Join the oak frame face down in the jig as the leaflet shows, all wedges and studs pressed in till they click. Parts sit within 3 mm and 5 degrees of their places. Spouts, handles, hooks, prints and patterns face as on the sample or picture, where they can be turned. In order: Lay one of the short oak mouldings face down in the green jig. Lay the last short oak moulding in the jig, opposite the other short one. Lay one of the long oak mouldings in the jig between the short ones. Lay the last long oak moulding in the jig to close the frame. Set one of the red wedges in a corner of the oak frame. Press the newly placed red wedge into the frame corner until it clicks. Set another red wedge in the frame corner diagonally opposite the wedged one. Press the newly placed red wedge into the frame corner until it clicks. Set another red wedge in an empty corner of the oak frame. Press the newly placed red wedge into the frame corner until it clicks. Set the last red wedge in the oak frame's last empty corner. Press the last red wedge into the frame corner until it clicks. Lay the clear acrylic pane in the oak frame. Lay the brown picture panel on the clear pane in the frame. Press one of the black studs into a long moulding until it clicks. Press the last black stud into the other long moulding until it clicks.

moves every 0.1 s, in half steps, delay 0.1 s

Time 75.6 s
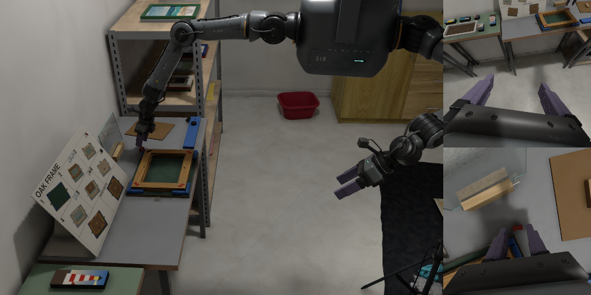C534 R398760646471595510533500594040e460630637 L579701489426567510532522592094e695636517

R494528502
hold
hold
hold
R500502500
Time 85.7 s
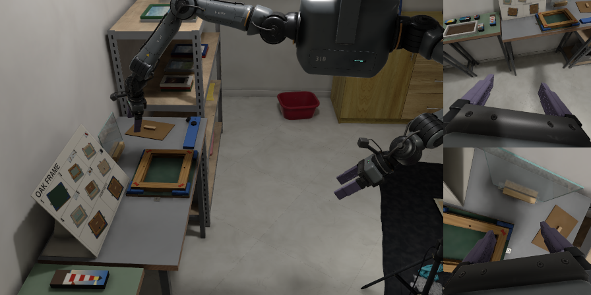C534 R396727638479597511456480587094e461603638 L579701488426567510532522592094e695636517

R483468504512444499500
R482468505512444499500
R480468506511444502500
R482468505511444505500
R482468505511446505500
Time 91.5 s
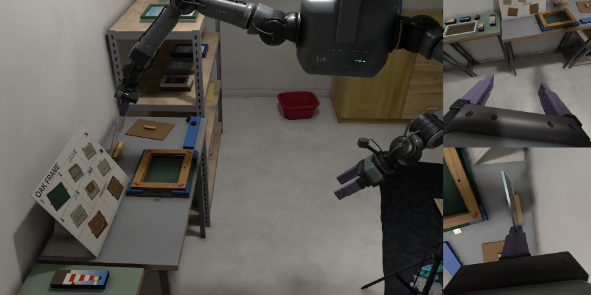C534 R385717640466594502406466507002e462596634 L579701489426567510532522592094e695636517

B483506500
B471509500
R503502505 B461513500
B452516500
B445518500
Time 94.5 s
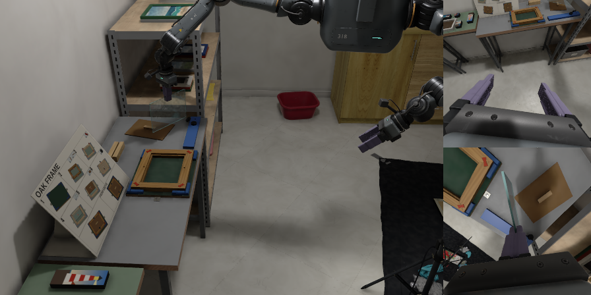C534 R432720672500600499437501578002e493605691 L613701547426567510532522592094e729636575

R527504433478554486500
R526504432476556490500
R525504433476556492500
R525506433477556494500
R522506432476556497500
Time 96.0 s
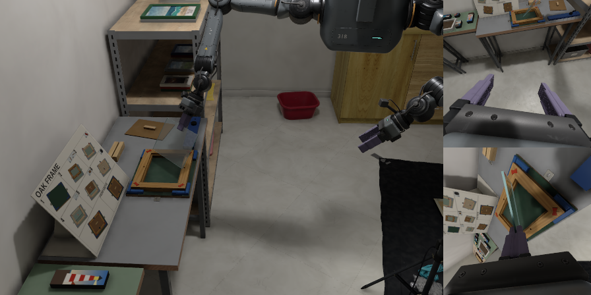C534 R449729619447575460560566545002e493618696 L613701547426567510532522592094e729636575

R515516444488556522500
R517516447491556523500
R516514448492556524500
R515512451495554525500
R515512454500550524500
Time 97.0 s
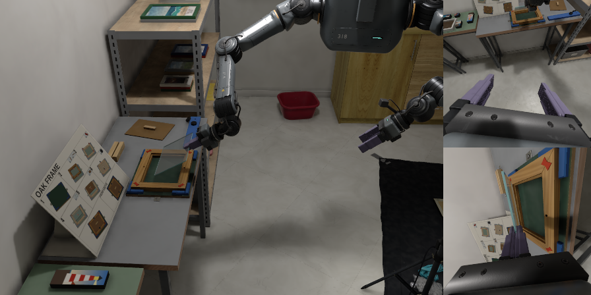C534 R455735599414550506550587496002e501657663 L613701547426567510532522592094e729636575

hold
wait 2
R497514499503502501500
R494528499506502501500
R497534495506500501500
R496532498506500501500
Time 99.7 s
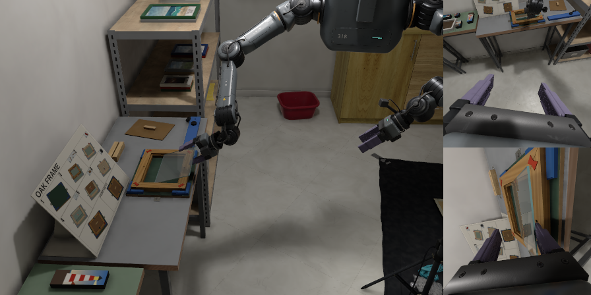C534 R453746599414550507550587496083e504660659 L613701547426567510532522592094e729636575

hold
hold
R500502500
R500510500
R498520501
R497524499
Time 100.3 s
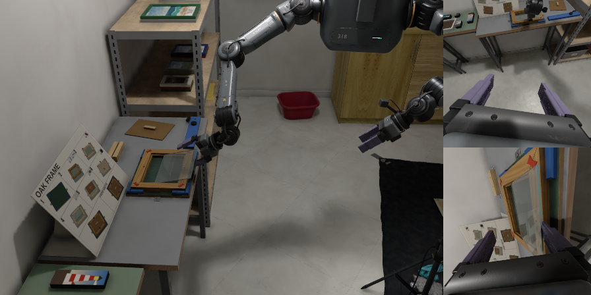C534 R453747599414550507550587496094e504660658 L613701547426567510532522592094e729636575

R498524501
R504522499
R512518499
R525508498e506506494
R532496498e503504498
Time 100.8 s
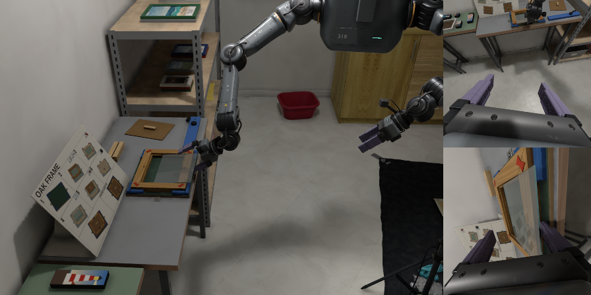C534 R454753599414550507550587496094e506662656 L613701547426567510532522592094e729636575

R524480496
R507470500
R485476503
R468490502
R461498502
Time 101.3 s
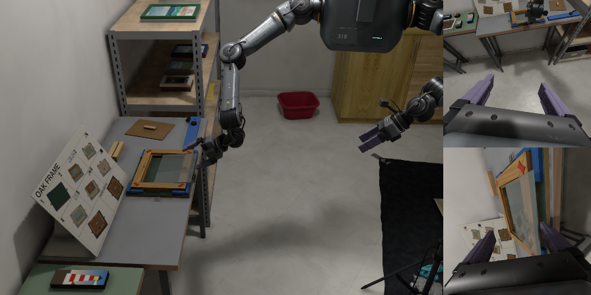C534 R457748599414550507550587496094e504661658 L613701547426567510532522592094e729636575

R459500504
R461500502
R465502502
R472502502
R479500502
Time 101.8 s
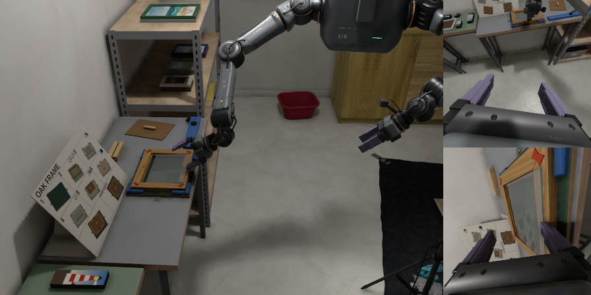C534 R446748600414550507550587496094e504659657 L613701547426567510532522592094e729636575

R482500502
R482500502
R489500502
hold
hold
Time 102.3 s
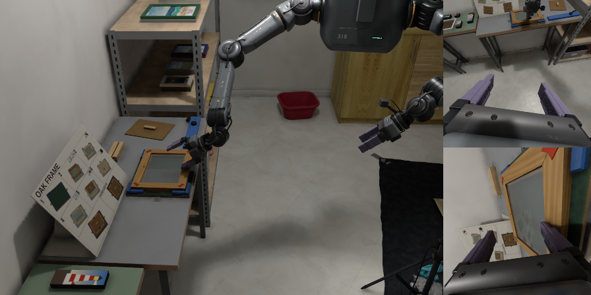C534 R442748600414550507550587496094e504658656 L613701547426567510532522592094e729636575

hold
hold
R502486499
R504472499
R504456499
R507450500
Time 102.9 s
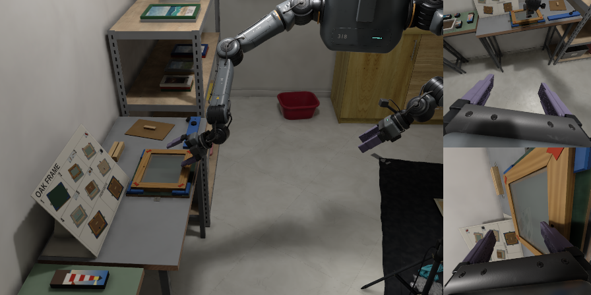C534 R443742600414550507550587496094e501656659 L613701547426567510532522592094e729636575

R506456498498500501500
R504468499
R504484499
R500494500
hold
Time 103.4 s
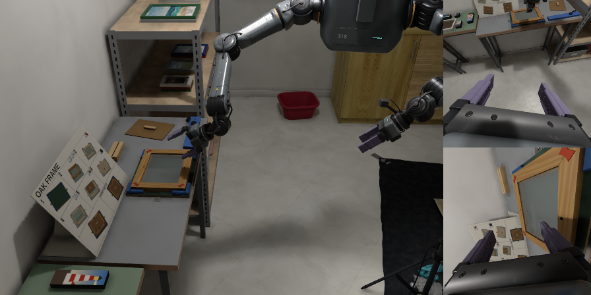C534 R444735600414550507550587496094e500653662 L613701547426567510532522592094e729636575

hold
B501499500
B502491500
B503476500
B504461499
B506451499
B506450500
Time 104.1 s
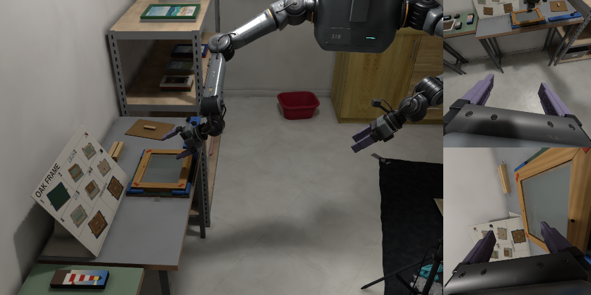C534 R435735601414550507550587496094e490653663 L604701548426567510532522592094e720636576

B505456500
B504469500
B502485500
hold
hold
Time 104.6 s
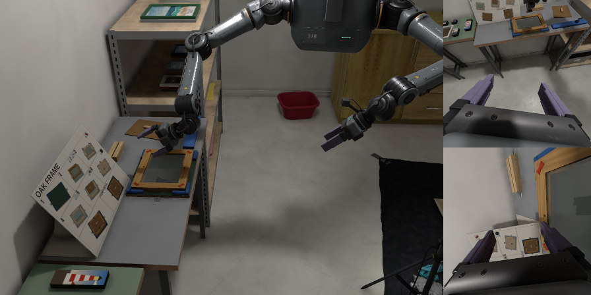C534 R413735603413550507549587496094e470653665 L582701550426566510532522592094e699636578

hold
hold
hold
hold
R497502521502492492460
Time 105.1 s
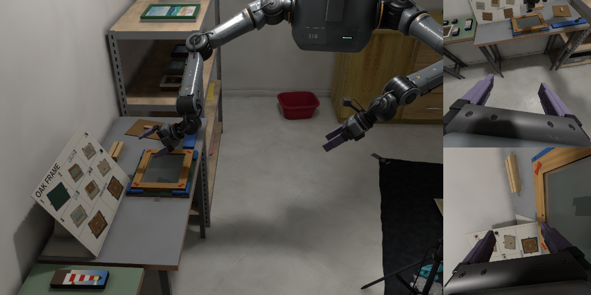C534 R415735603414550507550587496094e470653665 L583701550426567510532522592094e700636578

R495504547505480482460
R494506577509470474460
R496508594514462467460
R496508604517458464462
R495508607520458465500
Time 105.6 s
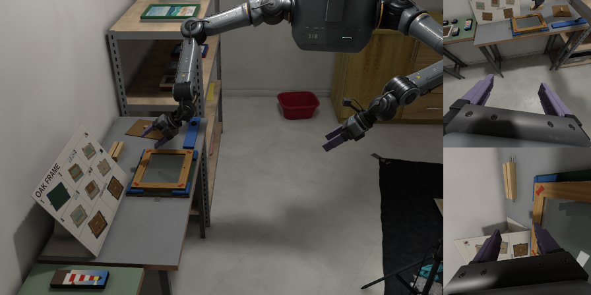C534 R414736617424565494564576513062e464638682 L583701550426567510532522592094e700636578

R498506608524458467500
R498506608526458470500
R497506610530458473500
R494504613531458474500
R492502614533458478500
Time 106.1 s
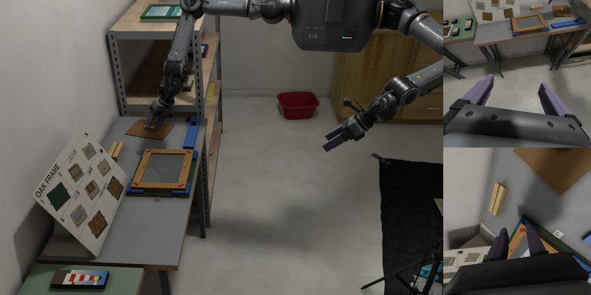C534 R413738647451586487568548555038e464617699 L583701550426567510532522592094e700636578

R492502614537458483500
R493504615537460487500
R494504613537460490500
R491502598534464494500e502496506
R489506577527472497500
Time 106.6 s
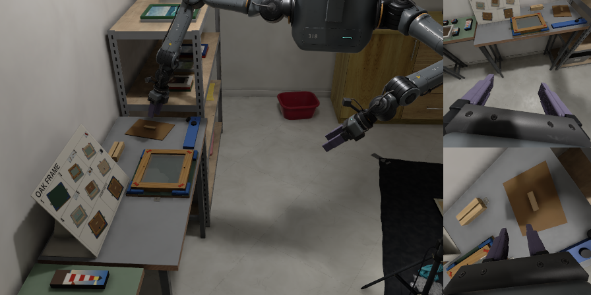C534 R411739682468595504541510590038e466609703 L583701550426567510532522592094e700636578

R491514547516484499500
R492520524507492500500
R496514508503498501500
hold
hold
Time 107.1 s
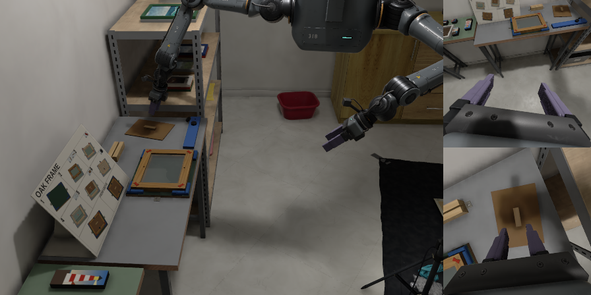C534 R409742691468594511531500595038e465612702 L583701550426567510532522592094e700636578

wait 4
R502500499
hold
hold
hold
R493522504
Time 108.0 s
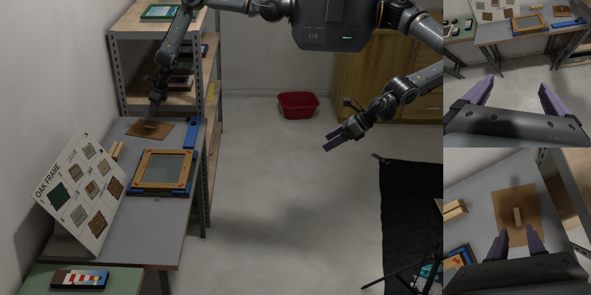C534 R409742691467594511531500595038e465612702 L583701550426567510532522592094e700636578

R484546506
R478572507
R472584512
R475578510
R478560507
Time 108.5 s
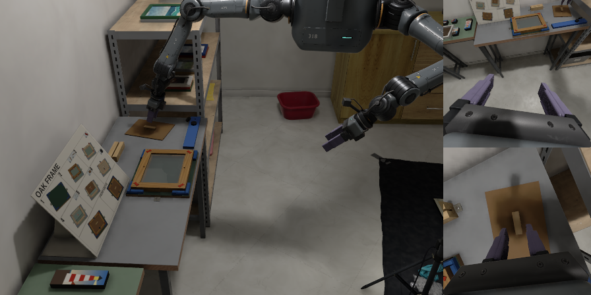C534 R404756693468594511531500595038e464626697 L583701550426567510532522592094e700636578

R484540506
R491526504
hold
hold
hold
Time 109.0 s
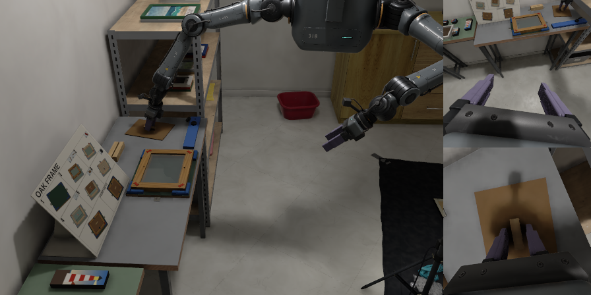C534 R400767694468594511531500595038e465638693 L583701550426567510532522592094e700636578

R499500498
hold
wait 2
R500500500500500500462
hold
hold
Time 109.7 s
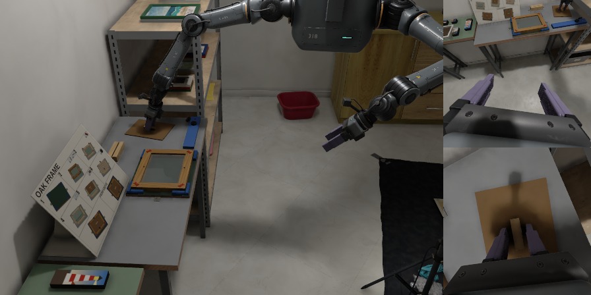C534 R400767694467594511531500595038e465638693 L583701550426567510532522592094e700636578

hold
hold
hold
R500496500
R500480500
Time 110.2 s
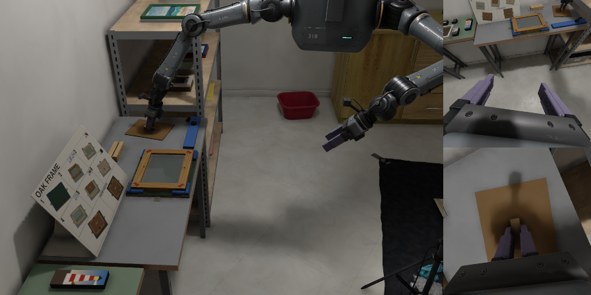C534 R400767694468594511531500595018e465638693 L583701550426567510532522592094e700636578

R499458498500498500500
R503436486500490500500
R509428467500480500500
R517448436500464500500
R526474410500450500500
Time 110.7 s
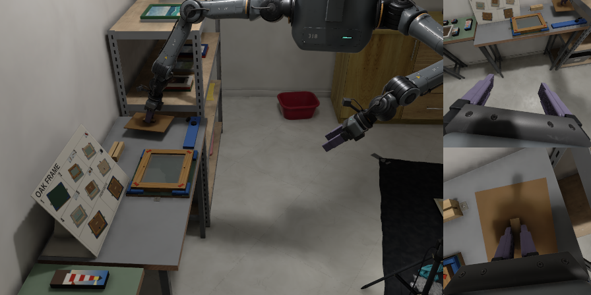C534 R402752686466594505516500599018e464623698 L583701550426566510532522592094e700636578

R533488398500444500500
R533490398500442500500
R529490401500440500500
R529492401499442498500
R533492398499442498500
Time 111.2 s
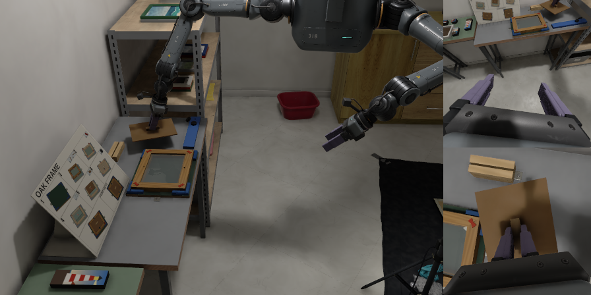C534 R410749661467594489466500594018e464621698 L583701550426567510532522592094e700636578

R536492399500442500500
R535492402500442500500
R535490402500442500500
R532490401500442500500
R535490402500442500500
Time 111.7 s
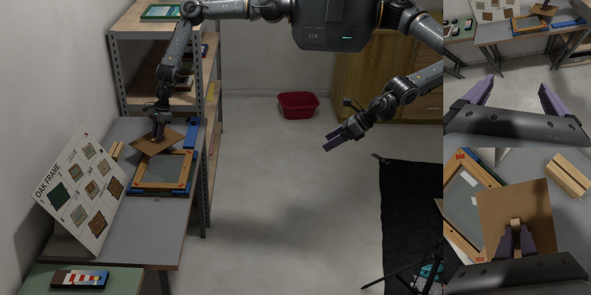C534 R420747634479594473422500562018e463625695 L583701550426567510532522592094e700636578

R535490402500440500500
R533492406500442500500
R531494417499452498500
R526498434500462500500
R514508459498476501500
